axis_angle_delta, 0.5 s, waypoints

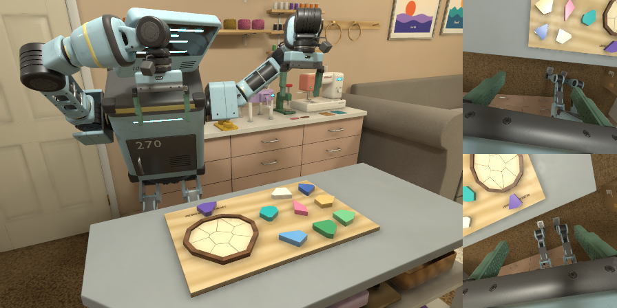R 431 33 1142, 0 0 -100, 0 -100 0, 110. L 345 457 1175, 4 -7 -100, 8 -99 7, 110. Camera 1156 67 1302, -92 18 -35, 21 98 -3

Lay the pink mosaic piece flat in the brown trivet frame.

right position: 0.0 0.0 0.1
left position: 0.7 6.7 -7.3; rotation: -0.85 -0.19 0.50 10.9
